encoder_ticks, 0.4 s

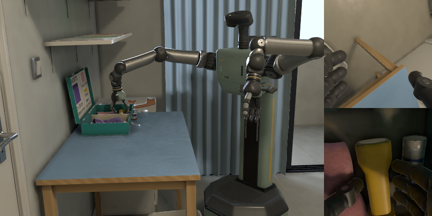R joints 106 32 -147 42 -70 48 -41, 634 -485 811, -8 6 -100, -78 62 9, 38, tips 0 -29 145, 23 27 147, 0 27 147, -23 27 147. L joints 135 61 -124 99 -78 -1 -35, 601 457 970, 41 18 -90, 84 32 44, 81, tips 0 50 145, 23 -49 147, 0 -49 146, -23 -49 147. Torso joints 588. Base. Camera 1736 1293 1352, -61 -76 -24, -77 63 -3
3260,2406,378,2529,1255,2596,1582,38,0,-29,145,23,27,147,0,27,147,-23,27,147,3578,2742,638,3173,1155,2032,1645,81,0,50,145,23,-49,147,0,-49,146,-23,-49,147,588,0,0,2048

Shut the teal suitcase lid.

3275,2414,385,2545,1247,2583,1582,38,0,-30,145,23,27,147,0,28,147,-23,28,147,3579,2742,638,3173,1155,2032,1645,82,0,51,145,23,-49,147,0,-49,146,-23,-49,147,588,0,0,2048
